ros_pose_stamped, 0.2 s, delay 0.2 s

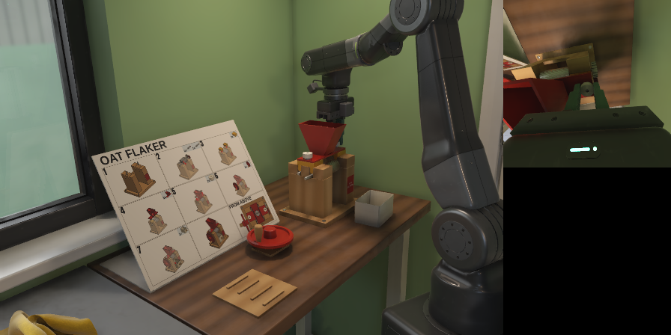R 560 -46 183, 0 0 -100, 29 -96 0, 23. Base. Camera -449 699 503, 86 -41 -30, -44 -90 -5
pose: {position: {x: 0.5595, y: -0.0458, z: 0.1833}, orientation: {x: 0.989, y: 0.148, z: 0.001, w: 0.000}}
gripper: {position: 0.0229}
base: {forward: 0.0000, left: 0.0000, turn_left: 0.000}

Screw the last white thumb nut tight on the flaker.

pose: {position: {x: 0.5596, y: -0.0458, z: 0.1828}, orientation: {x: 0.992, y: 0.126, z: 0.000, w: 0.000}}
gripper: {position: 0.0329}
base: {forward: 0.0002, left: -0.0001, turn_left: 0.000}
